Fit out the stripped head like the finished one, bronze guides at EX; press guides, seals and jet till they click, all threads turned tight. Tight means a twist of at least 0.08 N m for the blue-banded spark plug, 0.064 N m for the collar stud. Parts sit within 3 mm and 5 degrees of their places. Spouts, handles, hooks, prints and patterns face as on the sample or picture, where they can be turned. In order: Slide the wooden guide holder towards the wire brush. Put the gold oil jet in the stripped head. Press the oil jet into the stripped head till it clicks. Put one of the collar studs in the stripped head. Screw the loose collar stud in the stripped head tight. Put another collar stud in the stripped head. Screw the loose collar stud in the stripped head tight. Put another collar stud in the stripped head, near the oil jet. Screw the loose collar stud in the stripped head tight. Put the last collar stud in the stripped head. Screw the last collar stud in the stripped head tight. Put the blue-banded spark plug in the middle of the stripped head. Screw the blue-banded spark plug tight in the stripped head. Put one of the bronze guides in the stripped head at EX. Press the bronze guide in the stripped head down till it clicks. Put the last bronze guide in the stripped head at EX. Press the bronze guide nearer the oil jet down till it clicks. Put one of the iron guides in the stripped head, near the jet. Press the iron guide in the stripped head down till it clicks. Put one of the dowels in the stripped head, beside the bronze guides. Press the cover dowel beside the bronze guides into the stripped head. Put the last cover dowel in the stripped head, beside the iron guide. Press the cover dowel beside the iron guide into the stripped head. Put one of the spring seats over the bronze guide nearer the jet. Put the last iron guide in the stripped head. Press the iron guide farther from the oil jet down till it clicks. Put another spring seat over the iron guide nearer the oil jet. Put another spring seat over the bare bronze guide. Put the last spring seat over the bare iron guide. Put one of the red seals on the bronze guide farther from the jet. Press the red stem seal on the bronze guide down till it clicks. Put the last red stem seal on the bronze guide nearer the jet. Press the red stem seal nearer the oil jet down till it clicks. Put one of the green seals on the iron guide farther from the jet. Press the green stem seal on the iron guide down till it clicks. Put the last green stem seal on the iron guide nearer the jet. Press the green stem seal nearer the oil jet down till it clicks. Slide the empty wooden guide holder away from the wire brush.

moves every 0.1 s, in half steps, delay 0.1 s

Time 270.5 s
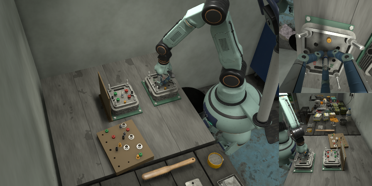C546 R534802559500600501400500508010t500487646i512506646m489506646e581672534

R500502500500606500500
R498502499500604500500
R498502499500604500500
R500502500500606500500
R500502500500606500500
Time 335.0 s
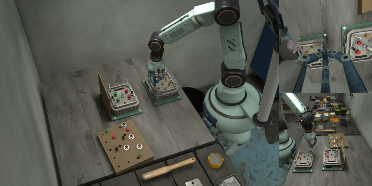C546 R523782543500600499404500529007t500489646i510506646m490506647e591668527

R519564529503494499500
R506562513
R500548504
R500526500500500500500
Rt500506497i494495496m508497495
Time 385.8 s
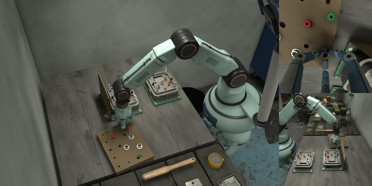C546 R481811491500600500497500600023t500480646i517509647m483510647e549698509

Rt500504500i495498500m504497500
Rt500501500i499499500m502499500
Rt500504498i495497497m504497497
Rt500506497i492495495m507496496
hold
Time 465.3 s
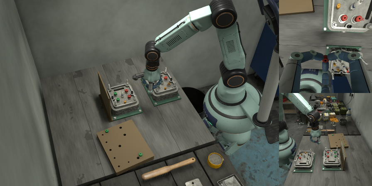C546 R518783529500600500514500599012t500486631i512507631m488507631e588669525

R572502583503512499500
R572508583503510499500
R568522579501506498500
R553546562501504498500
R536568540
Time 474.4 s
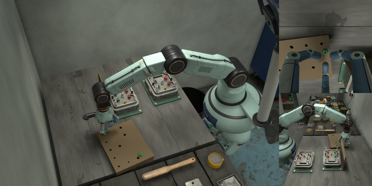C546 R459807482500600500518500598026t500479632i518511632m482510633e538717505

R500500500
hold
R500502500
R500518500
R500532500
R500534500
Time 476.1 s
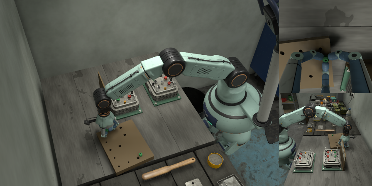C546 R459815482500600500518500598014t500486632i513508632m487508633e536720504

Rt500503497i495497496m505497496
Rt500506496i492496494m508495494
hold
Rt500505497
Ri493496496
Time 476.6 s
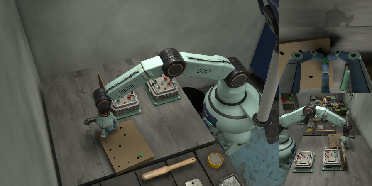C546 R459815481500600500518500598012t500486631i512507631m488507631e536720504

hold
R500496500
R500476500
R500450500
R500420500
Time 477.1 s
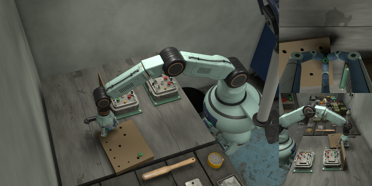C546 R459812481500600500518500598012t500486631i512507631m488507631e537719505

R500402500
R501392503
R504392506
R513394516501494498500
R521402528500488500500
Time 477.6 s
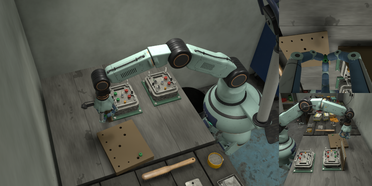C546 R460784483500600500517500599012t500486631i512507631m488507631e542709506

R537424547500482500500
R552450564500478500500
R562476577501476498500
R566496582501476498500
R566508582501476498500
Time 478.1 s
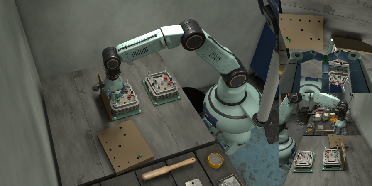C546 R473769499500600500498500600012t500486631i512507631m488507631e555690514

R568514583500474500500
R568518583500474500500
R568520583501476498500
R566522582501476498500
R568524583501476498500
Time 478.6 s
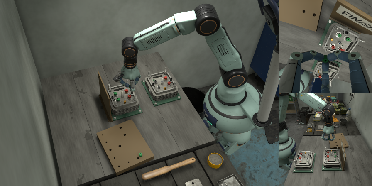C546 R492774522500600500474500597012t500486631i512507631m488507631e570678523

R568524583501476498500
R568524583500474500500
R566524582500474500500
R567526581503476499500
R565530580503482499500
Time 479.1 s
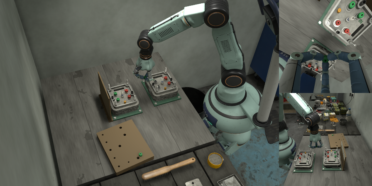C546 R511781545500600499452501588012t500486631i512507631m488507631e581672529

R562538577501486498500
R551558561
R535572542
R517566522
R504550506
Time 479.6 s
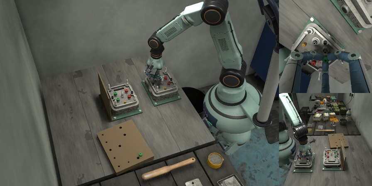C546 R524796561501600499445501583012t500486631i512507631m488507631e580672534

R500528500502500501500
hold
hold
R501500498
hold
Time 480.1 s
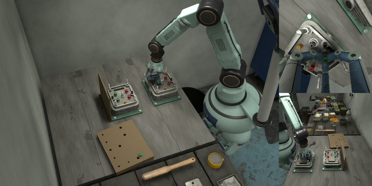C546 R524801562500600500445500583012t500486631i512507631m488507631e576674536

R500502500499500502500
R503504499
R503506499501500503500
R500506500
R500506500
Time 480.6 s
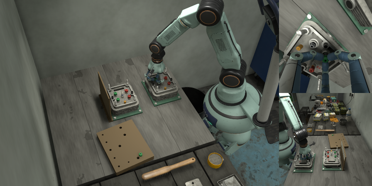C546 R524802562499600501445499583012t500486631i512507631m488507631e576674535

R500506500
R500506500
R500506500
hold
hold
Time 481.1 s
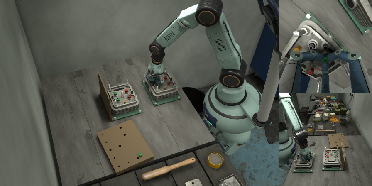C546 R524803562499600501445499583012t500486631i512507631m488507631e575675536

hold
Rt500502499i496498498m503498498
Rt500499500i499500500m501500500
Rt500498500i502501500m498501500
Rt500497500i503501500m497501500
hold
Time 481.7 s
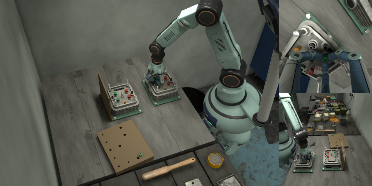C546 R524803562498600501445499583015t500484632i514508632m486508632e575675536

Rm499501500
R500496500t500499500i501501500
R500488500m499501500
R500482500499500497500t500499501m499501501
R500482500t500499501i501501501
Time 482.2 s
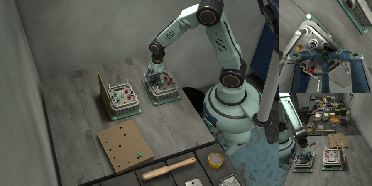C546 R524802562499600500445499583020t500482631i516509632m485509632e576674536

R497488501t500499501
hold
hold
Rt500505500i496497500m504498500
hold
Rt500505500i495497500m504497500
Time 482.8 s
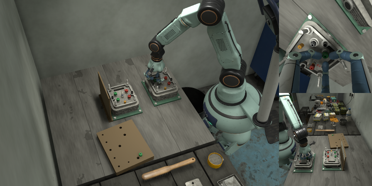C546 R524800562500600500445500583020t500482633i516509633m484509633e577674535

Rt500504500i495498500m504497500
Rt500504500i495498500m504497500
Rt500504500i495497500m504498500
Rt500504500i495497500m505498500
Rt500505500i495497500m505498500
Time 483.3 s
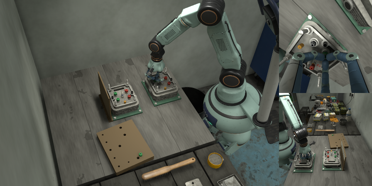C546 R524800562500600500445500583005t500490633i509505633m491505633e577674535

Rt500505500m505497500
R500504500t500502499i497498498m503498498
R500510500t500503497i495497496m505497496
R500514500t500504497i494496496m505497496
R503518499t500504498i494497497
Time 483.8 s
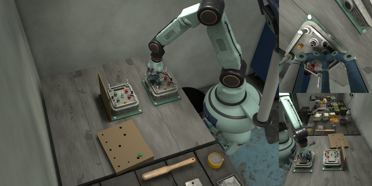C546 R524800562499600500445500583000t500492633i506504633m493504633e577674535

R503524499t500506497i491495495m509495495
R503528499499500497500t500508495i488493492m512493492
R503532499t500509496i487493492m512493492
R503536499t500509496
hold
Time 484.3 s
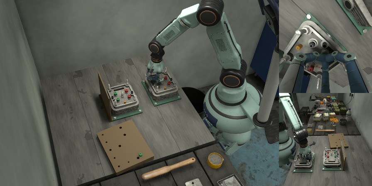C546 R524801562499600500445499583000t500494631i506503631m494503631e576674536

hold
R503504499
R501472496
R500442489t500508495i487492491
R497426475
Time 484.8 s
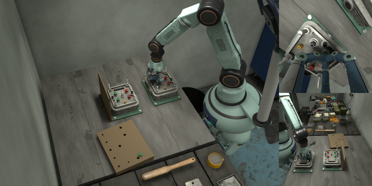C546 R524799562500600500445500583000t500494632i505504633m494504633e578674535

R490446444t500503496i493496493m506496494
R481472417t500493499i504502497m496502497
R478492403500498500500t500486500i512507499m489506499
R480504399t500487501i512507500m488507500
R483510398t500491501
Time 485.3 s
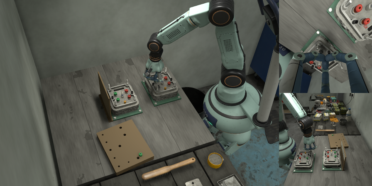C546 R521787545500600501444499583006t500488632i509505631m491505631e586670528

R481512397
R480514399498498499500
R482516400m500500501
R480518399
R480518399
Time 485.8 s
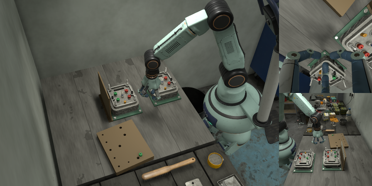C546 R516790516500600501443500582026t500479633i518510632m482510632e581672522

R480518399
R480518399
R480520399500498500500
R479520401
R481518402497498501500
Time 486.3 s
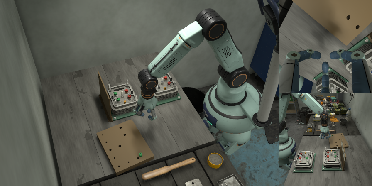C546 R510795489501600501443500582026t500479633i518511633m482510633e572678512

R481518402
R482518400
R482520400
R481526406
R484532416500498500500
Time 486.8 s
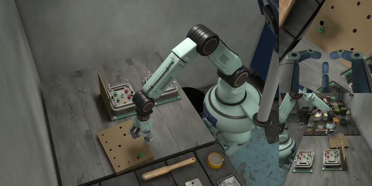C546 R505800461500600500442500582026t500479633i518511633m482510633e564688499

R487536441
R493536469
R498522488497500501500
hold
R500500500
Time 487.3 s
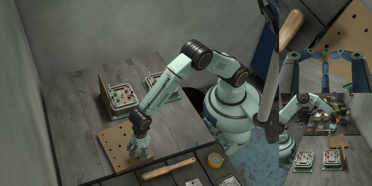C546 R502808447500600501442500581026t500479633i518511633m482510633e559697490

hold
R500502500
R500518500
R499532502
R499534502
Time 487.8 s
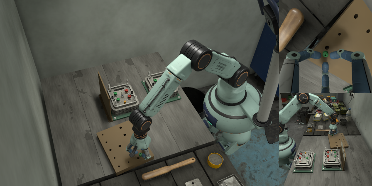C546 R502811447500600500442500581026t500479633i518511633m482510633e558698490

R500526500
R500516500
hold
Rt500505500i496498500m504498500
hold
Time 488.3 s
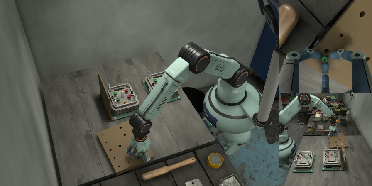C546 R502815447500600500442500581025t500479632i518510632m482510632e557700489

hold
Rt500503501i497498501m504498501
Rt500503501i497498501
Rt500503501i497498501m504498501
Rt500500499i499499499m502499499
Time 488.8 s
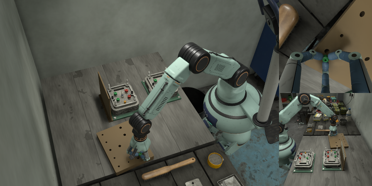C546 R502815447500600500442500581014t500485633i513508633m487508633e557700489

Rt500502497i495497496m505497496
Rt500505496i492496494m508495494
hold
hold
hold
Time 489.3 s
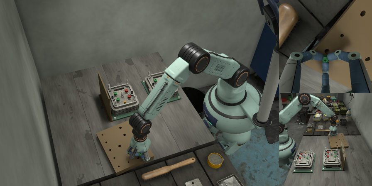C546 R502815447500600500442500581012t500486631i512507631m489507631e556700489

R503482508m506496496
R507460520
R513450548500498500500
R517452576500496500500
R521462592500492500500
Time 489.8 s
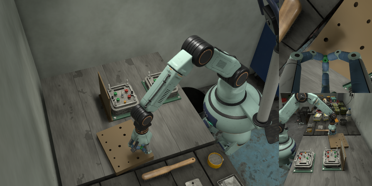C546 R504807454500600500441500580012t500486631i512507631m488507631e560694493

R523472598500490500500
R523478598501490498500
R523478598501490498500
R525478598503490499500
R525480598502490501500
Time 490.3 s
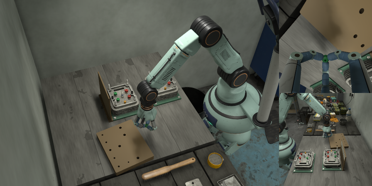C546 R511800482500600499433501575012t500486631i512507631m488507631e569681508

R525480598500490500500
R524478600501490498500
R523480598503490499500
R523480598503490499500
R523480598503490499500
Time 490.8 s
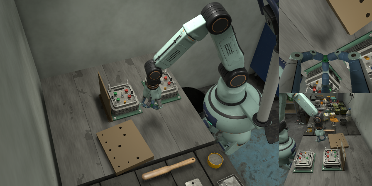C546 R518794509500600499426500568012t500486631i512507631m488507631e579673519

R525480598500490500500
R525480598500490500500
R523480598503492499500
R523488600503492499500
R522500595
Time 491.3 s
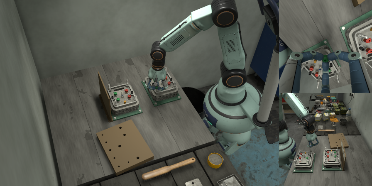C546 R525789536500600499421500561012t500486631i512507631m488507631e588669526

R516526573503498499500
R509548547m506495496
R504554523
R501546507
R501526498
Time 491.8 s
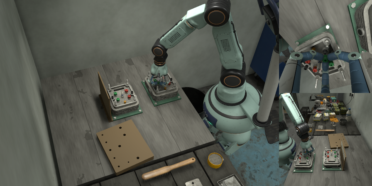C546 R528799551501600500419500559012t500486631i512507631m488506631e583671530

hold
R500500500
hold
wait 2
R500502500
R502504501
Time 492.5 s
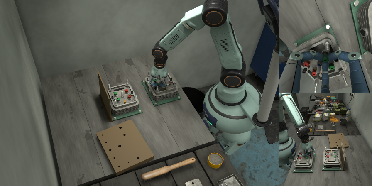C546 R528801551500600500419500559012t500486631i512507631m488506631e580672531

R503506499
R501506498
R500506500
R499506502
R500506500
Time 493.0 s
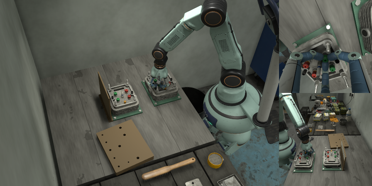C546 R528802551500600500419500559012t500486631i512507631m488506631e579672531

R500506500
hold
hold
hold
Rt500502498i497498498m504498497
Rt500499500i499500500m501500500
